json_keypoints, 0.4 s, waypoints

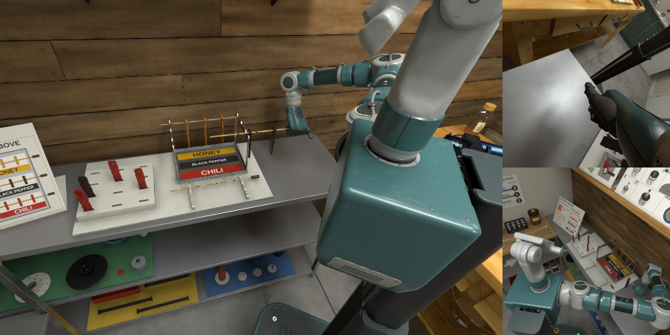R 278 -535 140, 23 -10 -97, -78 58 -25, 0, tips 54 100 78, 23 47 56, 5 45 53, -12 42 47, -29 43 47. Base. Camera 146 370 760, 23 -71 -67, -93 -37 7
{"arm": {"points": [249.8, -522.5, 256.2, 285.4, -540.6, 142.5, 269.8, -529.1, 137.6], "thumb": [54.4, 100.4, 78.0], "index": [22.5, 46.6, 56.2], "middle": [5.0, 44.6, 53.1], "ring": [-12.1, 42.0, 47.1], "little": [-29.0, 43.1, 46.9]}, "base": [0.0, 0.0, 0.000]}

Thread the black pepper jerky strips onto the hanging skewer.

{"arm": {"points": [272.6, -511.6, 256.5, 309.0, -528.7, 143.0, 293.2, -517.5, 138.0], "thumb": [54.7, 99.8, 77.9], "index": [22.7, 48.5, 55.0], "middle": [4.9, 46.9, 52.6], "ring": [-13.1, 43.4, 46.7], "little": [-29.4, 44.2, 47.0]}, "base": [0.1, 0.0, 0.000]}
